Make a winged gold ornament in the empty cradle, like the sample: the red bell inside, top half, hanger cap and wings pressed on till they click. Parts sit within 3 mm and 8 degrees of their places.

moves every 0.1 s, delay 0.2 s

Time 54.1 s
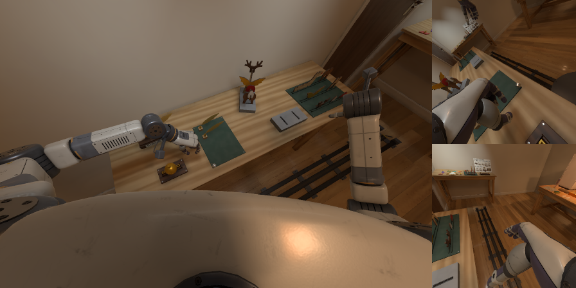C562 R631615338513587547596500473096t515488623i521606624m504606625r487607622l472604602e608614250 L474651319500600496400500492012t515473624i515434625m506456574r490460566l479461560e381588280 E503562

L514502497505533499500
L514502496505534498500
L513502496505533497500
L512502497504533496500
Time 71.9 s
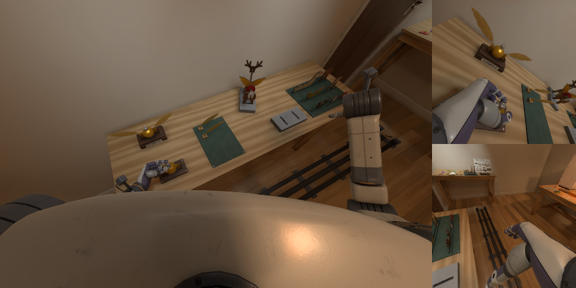C562 R631615338513587547596500473096t515488623i521606624m504606625r487607622l472604602e608614250 L444657306581529551558466426011t515471625i515434626m506457574r490460565l478461559e396600194 E503562

L500495498
L500493499i498500499
L500495500i500501499
hold
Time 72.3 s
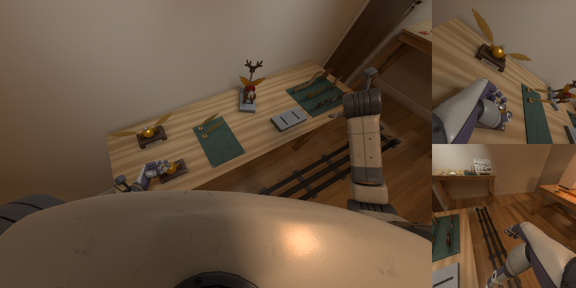C562 R631615338513587547596500473096t515488623i521606624m504606625r487607622l472604602e609614250 L444656305581529550558465426011t515471625i515434626m506457574r490460566l478461560e394598194 E503562

hold
hold
hold
hold
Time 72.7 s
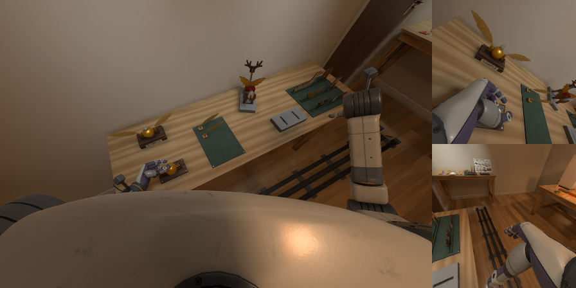C562 R631615338513587547596500473096t515488623i521606624m504606625r487607622l472604602e608614250 L444655306581530550558465427010t515471625i515435625m506457574r490460566l478461560e392597195 E503562

hold
Le494498504
hold
Le490495507
Le488494509
Le485493512
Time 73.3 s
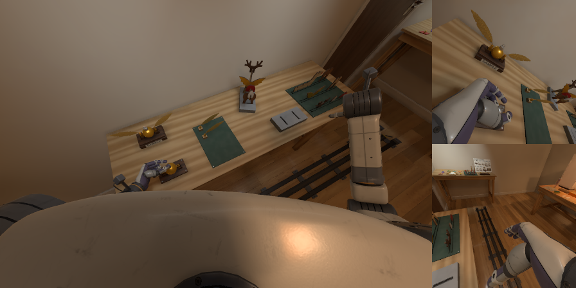C562 R631615338513587547596500473096t515488623i521606624m504606625r487607622l472604602e608614250 L444655306581529550558465426010t515471625i515435625m506457574r490460566l478461560e391596196 E503562

L501500500t500503500i500497500e482492515
L509498503501503498500e492500511
L521495506503506496500e510513502
L534492508505510493500e533528489
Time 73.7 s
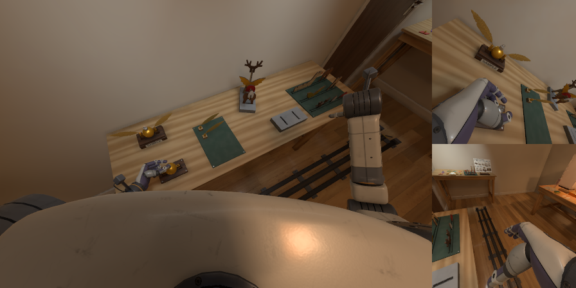C562 R631615338513587547596500473096t515488623i521606624m504606625r487607622l472604602e609614250 L444655306581529550558465427011t515472625i515435625m506457574r490460566l478461560e385594201 E503562

L543488508506513492500e551538484
L548485507505515491500e543534495
L555484506504518491500l500499501e526528511
L558485508504519491500e516526521
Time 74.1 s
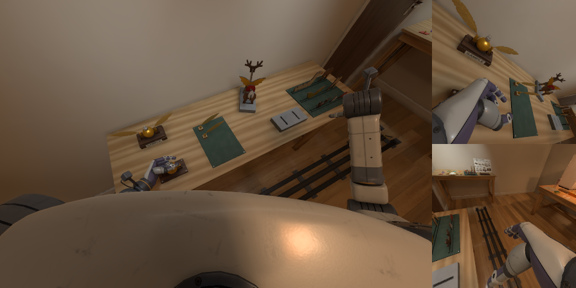C562 R631614338513587547596500473096t515488623i521606624m504606625r487607622l472604602e609614251 L456651309589520541546466418014t514474625i515433625m506457574r490460566l479462558e396603198 E503562

L557483508504520491500r500499501l499498503e511524526
L554479503503520492500l499499502
L552475497503521494500
L551475491502523496500
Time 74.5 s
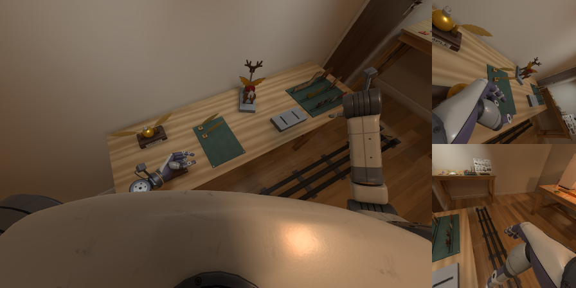C562 R631615338513587547596500473096t515488623i521606624m504606625r487607622l472604602e608614250 L477644308598510518520467408014t514474625i515433625m506457574r490460566l479461559e399611206 E503562

L551478489501525499500l501501499
L551483488500527503500
L549488486499528507500
L545496484499529512500
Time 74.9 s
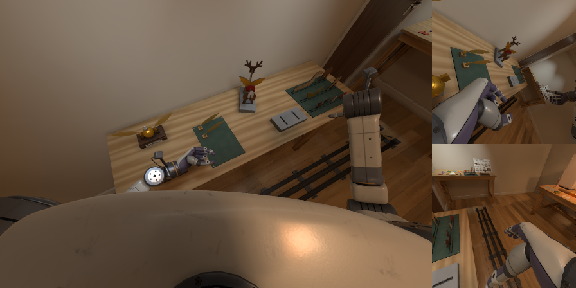C562 R631615338513587547596500473096t515488623i521606624m504606625r487607622l472604602e609614251 L499634305599504487489469406014t514474625i515433625m506457574r490459567l478461560e399617224 E503562

L538506484500528517500e521512556
L527517489500525522500
L518527495501522526500
L508535504503518528500
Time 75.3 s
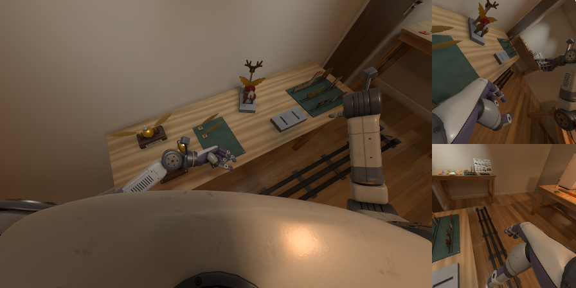C562 R631615338513587547596500473096t515488623i521606624m504606625r487607622l472604602e608614250 L517633297585518450458464417014t514474625i515433625m506457574r490459567l479461560e404623245 E503562

L500540511505514530500
L492542518507510531500
L487541524509506530500
L482537531511502529500
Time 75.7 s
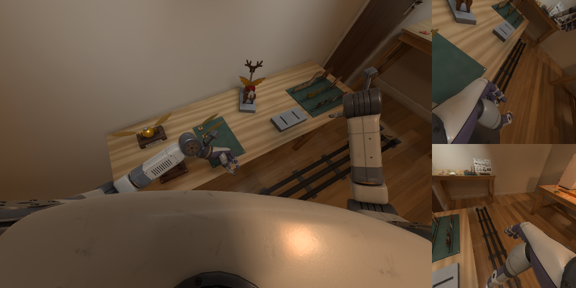C562 R631615338513587547596500473096t515488623i521606624m504606625r487607622l472604602e609614250 L520647297556547432455449427014t514474625i515433625m506457574r490459567l479461560e413623265 E503562

L480531535512500528500
L478525540514498527500
L478519542515496524500
L476512544517495523500
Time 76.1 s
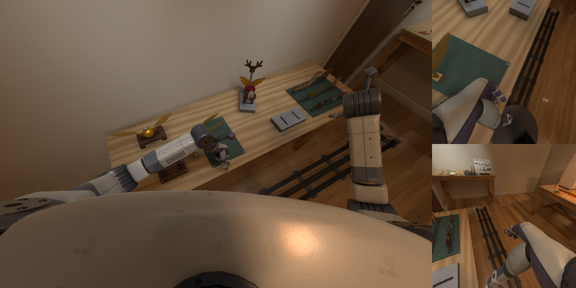C562 R631615338513587547596500473096t515488623i521606624m504606625r487607622l472604602e609614250 L512664309527574438474444421014t514474625i515433625m506457574r490459567l479461560e420620279 E503562

L476505545518494522500
L477498546518493520500
L478492545519492517500
L478486544520492516500
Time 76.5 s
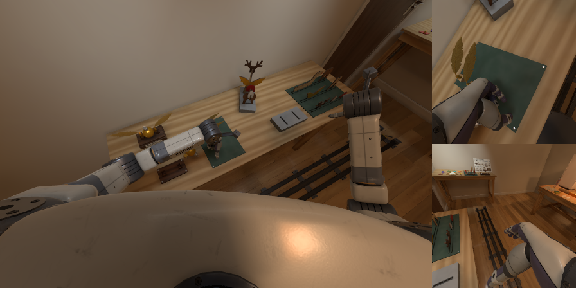C562 R631615338513587547596500473096t515488623i521606624m504606625r487607622l472604602e609614250 L502670328503591459497459409014t514474625i515433625m506457574r490459567l479461560e425616288 E503562

L480481541519492515500e505487517
L484480534516493512500
L488482528514495508500
L492489517509497505500
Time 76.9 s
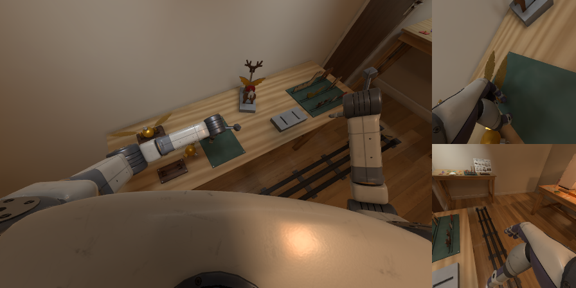C562 R631615338513587547596500473096t515488623i521606624m504606625r487607622l472604602e609614250 L492665348484597483515486402014t514474625i515433625m506457574r490459567l479461560e428612294 E503562

L496495508i499494502
L499500501
Li500499500
hold
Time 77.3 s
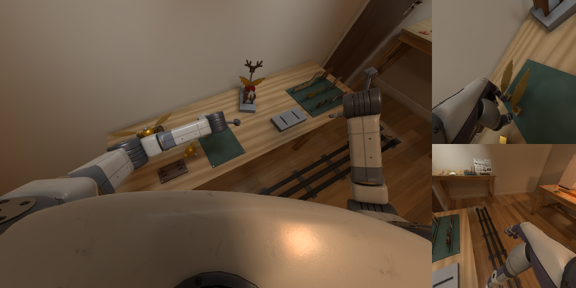C562 R631615338513587547596500473096t515488623i521606624m504606625r487607622l472604602e608614250 L488660356476597495520500402014t514474625i515433625m506457574r490459567l479461560e429609297 E503562

hold
hold
L498505499500504500500
L497511498500507500500
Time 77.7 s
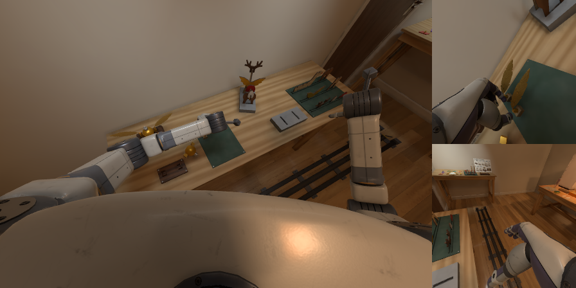C562 R631615338513587547596500473096t515488623i521606624m504606625r487607622l472604602e608614250 L488660356476597495520500402015t514474625i515432625m506457574r490459567l479461560e429609297 E503562

L495516497500507500500
L495519498500505500500
L495519499
L496517499
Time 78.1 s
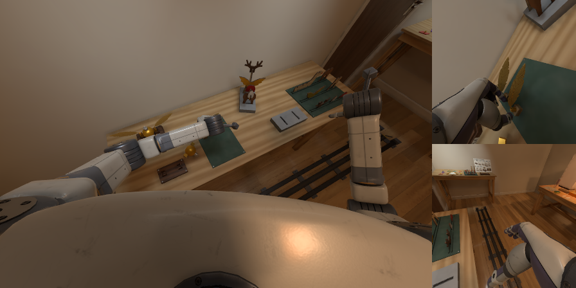C562 R631615338513587547596500473096t515488623i521606624m504606625r487607622l472604602e609614250 L487664355476597497513500401015t514474625i515432625m506457574r490459567l479461560e426610296 E503562

L497510500
hold
hold
hold
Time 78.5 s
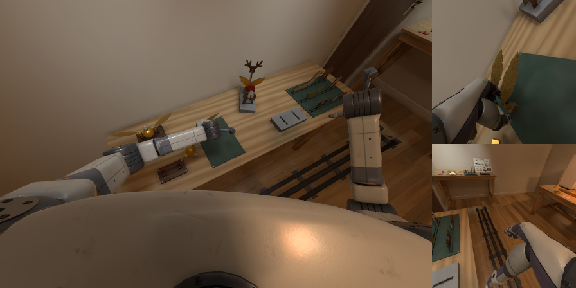C562 R631615338513587547596500473096t515488623i521606624m504606625r487607622l472604602e608614250 L485670355476597497511500401015t514474625i515432625m506457574r490459567l479461560e425611294 E503562

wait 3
Lt501494500i500505500
hold
hold
Lt500495500i500505500
Lt500496500i500505500
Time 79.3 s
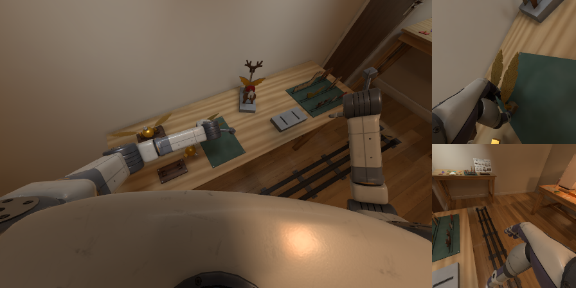C562 R631615338513587547596500473096t515488623i521606624m504606625r487607622l472604602e609614250 L485670355476597497511500401008t515469625i515436625m506457574r490459567l479461560e425611294 E503562

Lt499495500i500505500
Lt500495500i501505500
Lt500497500i500501500
Lt501496498i501505498r500500499
